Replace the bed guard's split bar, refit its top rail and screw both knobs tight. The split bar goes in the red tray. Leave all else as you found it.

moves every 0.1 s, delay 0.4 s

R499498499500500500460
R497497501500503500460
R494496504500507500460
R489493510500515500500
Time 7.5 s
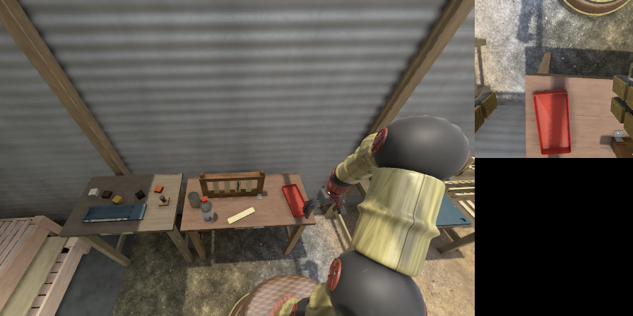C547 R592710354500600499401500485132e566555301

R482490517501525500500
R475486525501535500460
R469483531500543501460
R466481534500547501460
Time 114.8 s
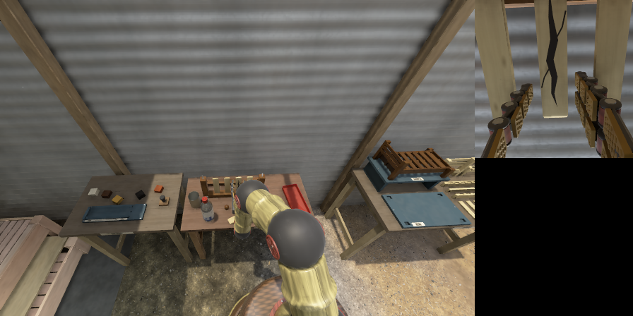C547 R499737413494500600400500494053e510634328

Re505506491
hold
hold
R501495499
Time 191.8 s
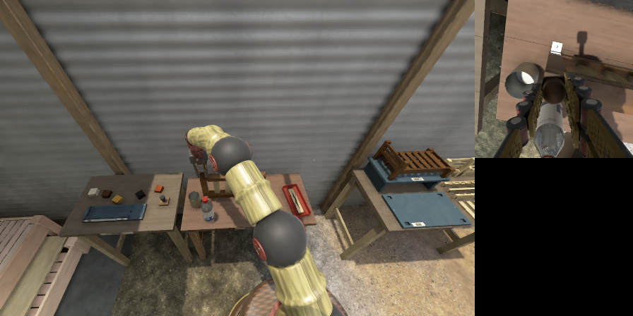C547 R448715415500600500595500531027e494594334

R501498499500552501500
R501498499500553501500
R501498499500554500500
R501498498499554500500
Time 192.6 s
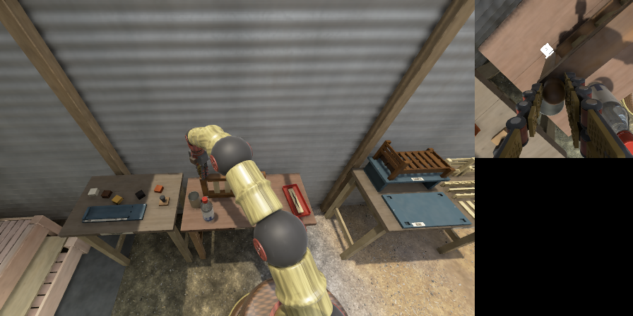C547 R448715415499600500581500441027e494594334

R501498499499554501500
R500498499500554501500
R500498499501551501500
R500498499499546501500
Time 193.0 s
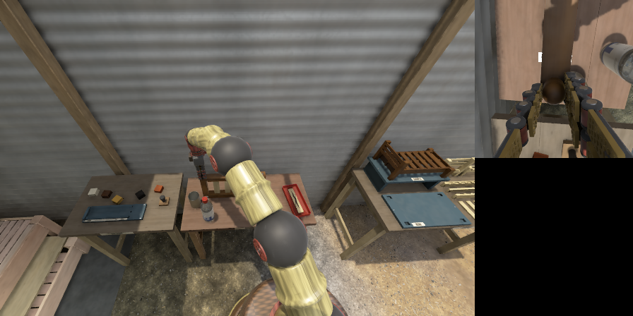C547 R448715415500600501509501400027e494594334

R500498500499541501500
R500498500500538501500
R500498500501535501500
R501498499501532501500
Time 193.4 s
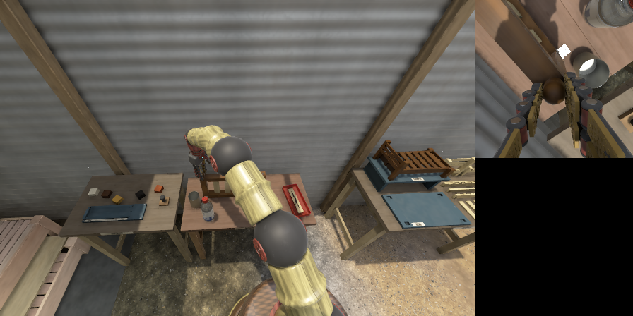C547 R448715415500600500439501421027e493594334

R500498499500530501500
R500498500499528501500
R500498500499523501500
R500498500500518501500
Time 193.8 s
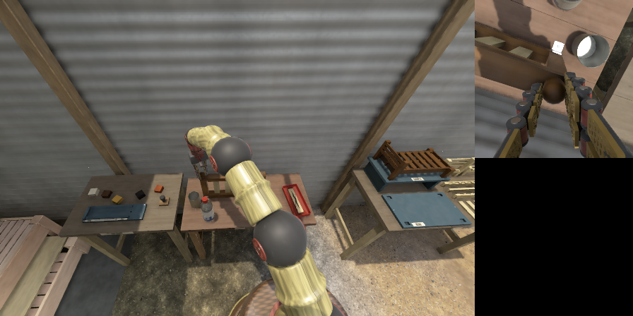C547 R448715415500600500408500462027e494594334

R500498500501512501500
hold
hold
R501498501501501501517
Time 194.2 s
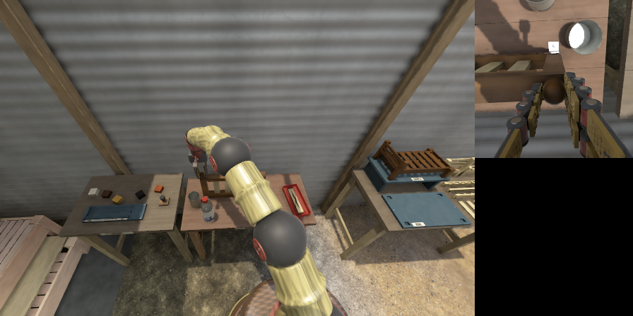C547 R448715415501600499400501498027e493595334

hold
hold
hold
R501498500
hold
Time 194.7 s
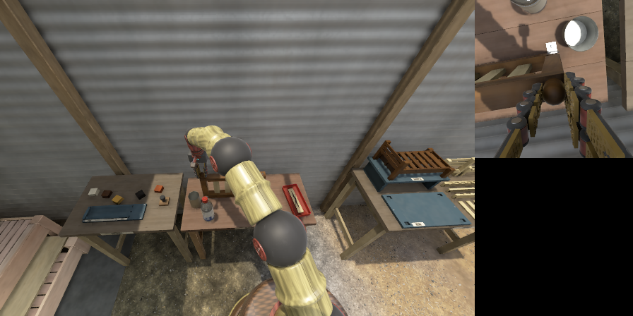C547 R448715415500600499400500508026e493594334

R502497498500500500500
hold
R501498499
hold
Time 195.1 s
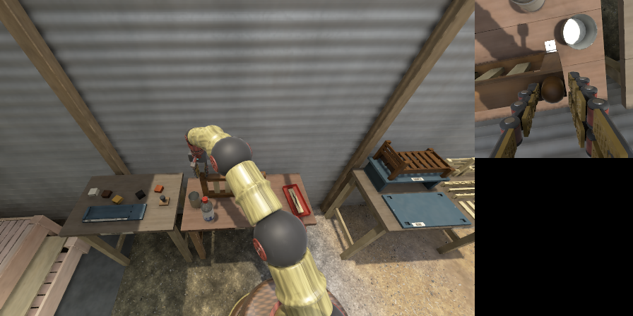C547 R448715415500600500400500508041e494594334

hold
hold
R501493498500499500500
R502486498500498500500
R502474498500496500500
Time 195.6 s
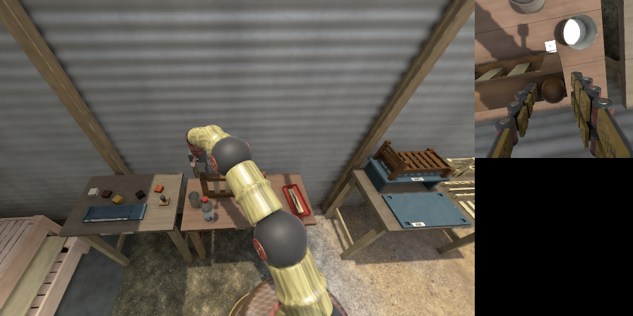C547 R448715415500600500400500508043e494594334

R505467497500494500503
R512469492501493500500
R523479484500492500500
R534489476500491500500
R542495472500491500500
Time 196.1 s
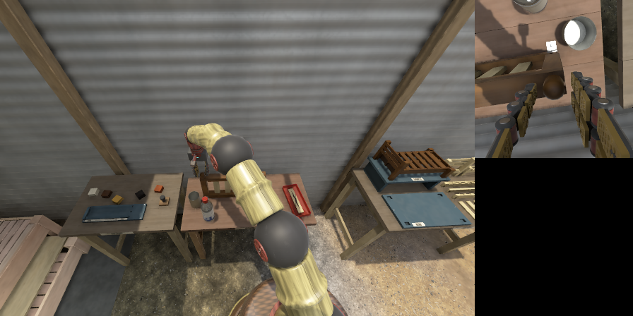C547 R448710414500600500400500505043e495591333

R547500469500490500500
R550503471499490499500
R551509475499490499500
R552515481499490499500
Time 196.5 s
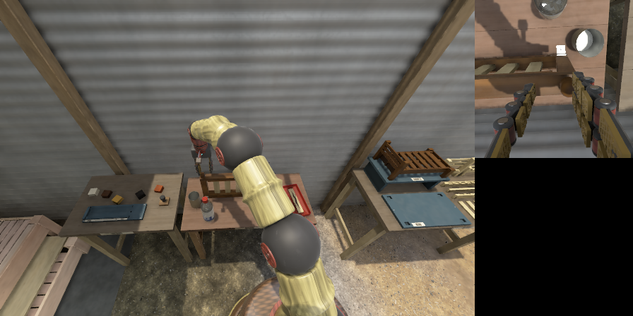C547 R456701409500600501400500494046e501579327

R552521487500489499500
R551525492500489500500
R550527496500490500500
R550529497500490499500
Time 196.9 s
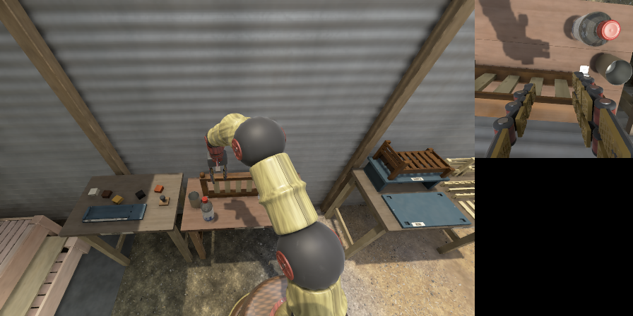C547 R476703398500600501402500479046e510569321

R549529498500490499500
R549529498500490499500
R550528498501490499500
R550529497501490499500
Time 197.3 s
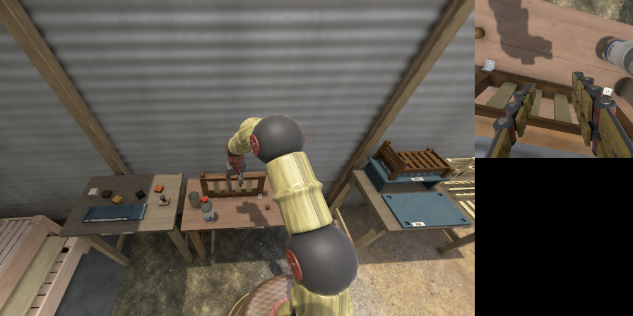C547 R497714394499600500406499465046e519569323

R550530498500490499500
R548530499500491499500
R544531498501491500500
R537531498501491500500
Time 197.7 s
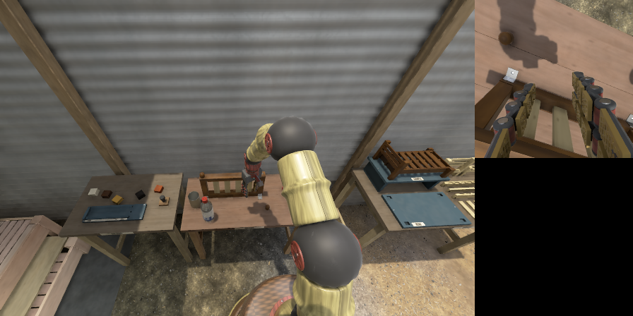C547 R517726393500600500413499451046e528575328

R525531498501492499500
R513528499500494499500
R504520500500496499500
R501511500501497499500
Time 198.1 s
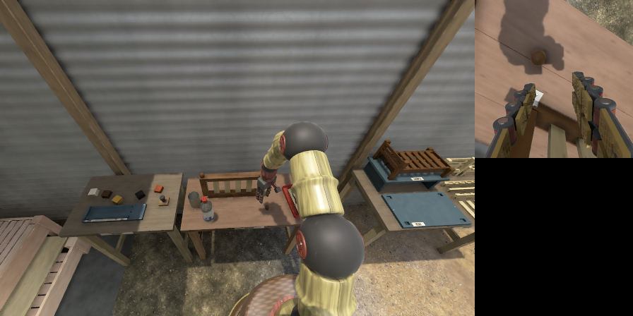C547 R536740393499600500420499439046e539583334

R500504499
hold
hold
hold
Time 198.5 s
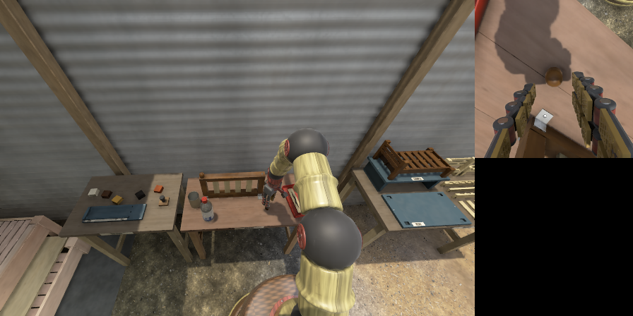C547 R543752392499600499426499432046e543592339

hold
R499499500
hold
hold
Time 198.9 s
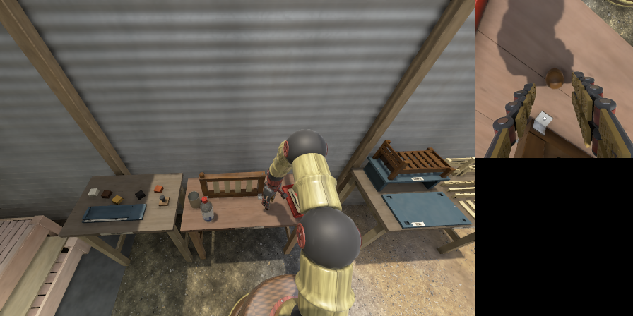C547 R543753392500600500428500431046e543593340

hold
R500502499
R500507499
R500514499
R500519499
R500521498
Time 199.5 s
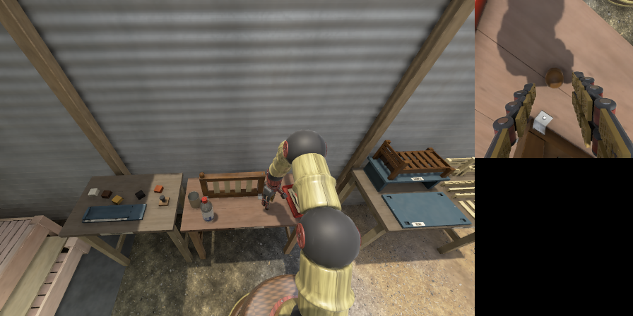C547 R543754393500600500428500431046e542593340

R500518499500500500471
R500512499
R500507498
R500502499
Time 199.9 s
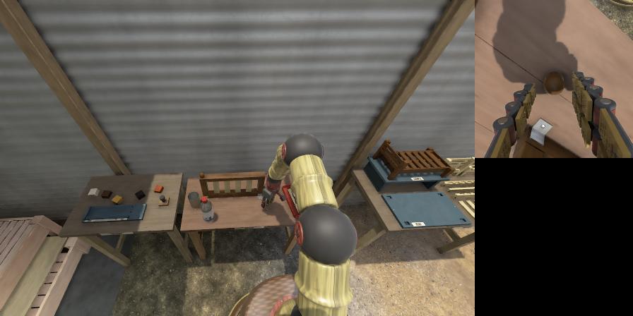C547 R543761392500600500427500431046e542598342

hold
hold
hold
hold
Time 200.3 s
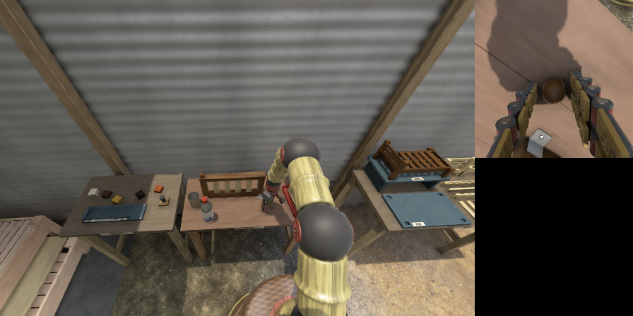C547 R543766392500600500427500431039e542603344

R500494500500497500500
R500488500500493500500
R500478501500485500500
R499469500500478500500
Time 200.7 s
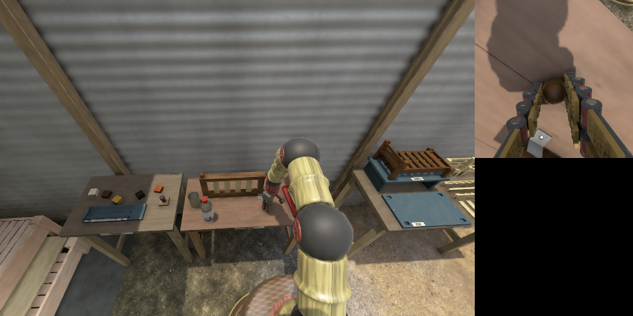C547 R543766392500600500427500431027e542603344

R499458501500471500500
R499451502500465500500
R498446503500462500500
R498444503500460500500
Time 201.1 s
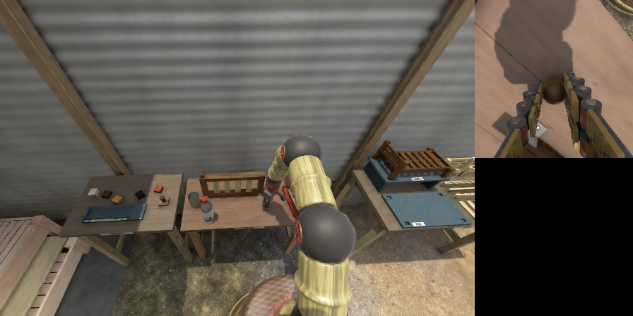C547 R543760393500600500439500421026e542600343

R498444503499460500500
R498445503499459499500
R497445506500458499500
R496448508500456500500
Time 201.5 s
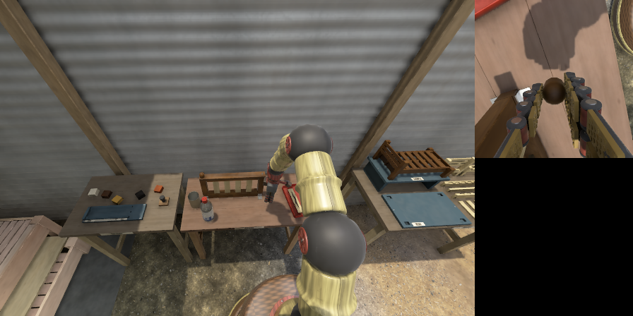C547 R542740394500600501485501401026e542585336

R493456514499455500500
R490467522499454500500
R486480528500456499500
R485491530500461500500
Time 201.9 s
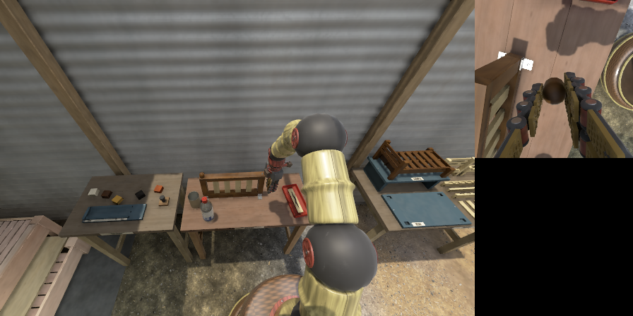C547 R541718396500600501544501410026e541571327

R486497527501469500500
R490501521501477500500
R494501513501485500500
R496501507501492501500
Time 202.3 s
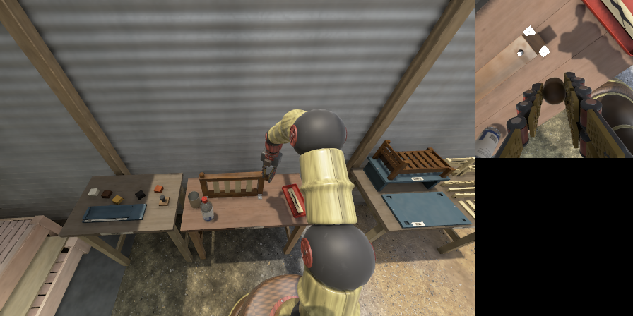C547 R536706406500600499589499454026e539568326

R498499503501496501500
hold
R501499499500500500500
hold
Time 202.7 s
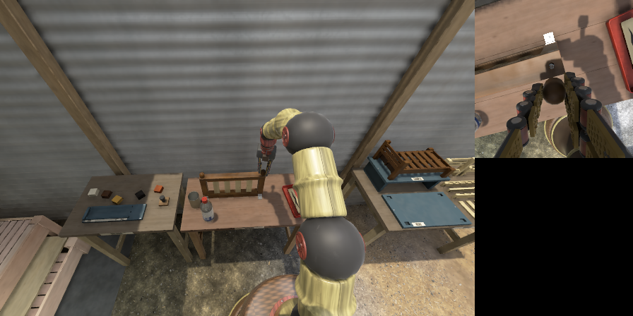C547 R532707414501600499598499482026e537573330

hold
R501500503
R502503506
R503505508
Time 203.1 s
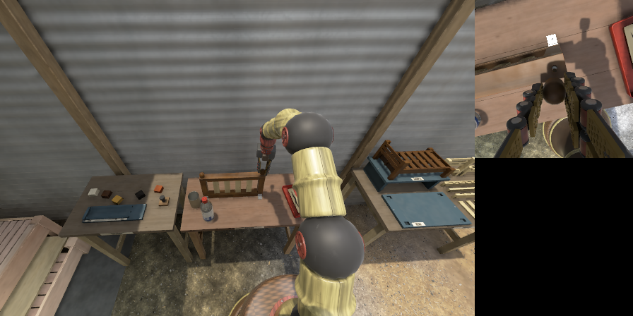C547 R532707415500600500599500485026e537574331

R503505509
R502505506
R501505502
R500505500
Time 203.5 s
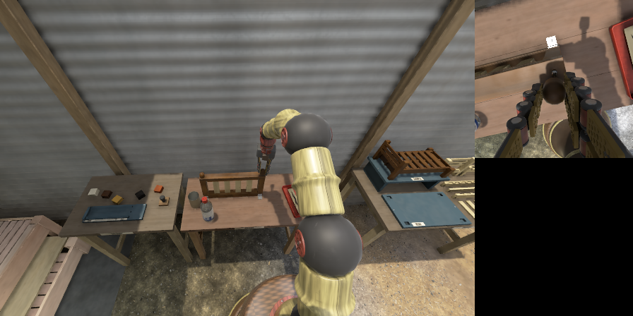C547 R532709417500600500599500485026e537575332

R500505499
R500505499
R501504499
hold
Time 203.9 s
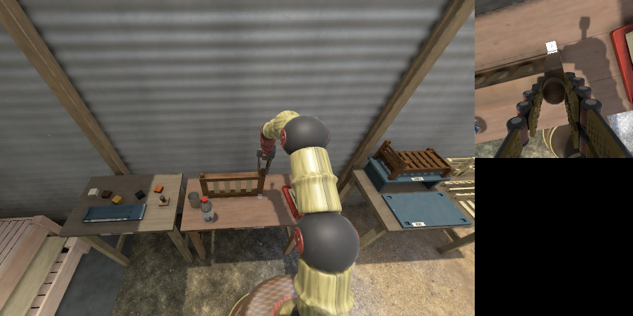C547 R533711419500600500599500485026e537578335

hold
R500501498500512500500
R500501498500525500500
R500501499500540500500
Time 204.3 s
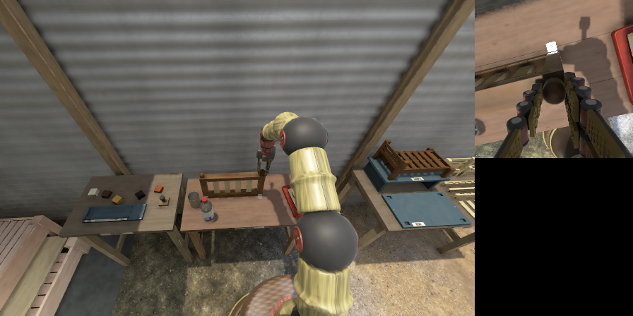C547 R532713419500600500599500485026e537580336

R500501499500551500500
R500501499500557501500
R500501499500559501500
R500501499500559501500
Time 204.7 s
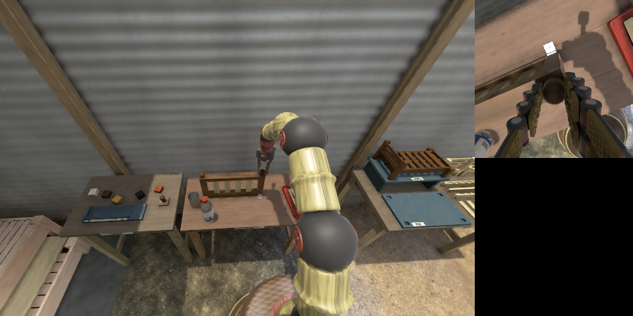C547 R532713420500600500593500462026e537580336

R500501499500558501500
R500501499500558501500
R500501499500559501500
R500501499500559501500
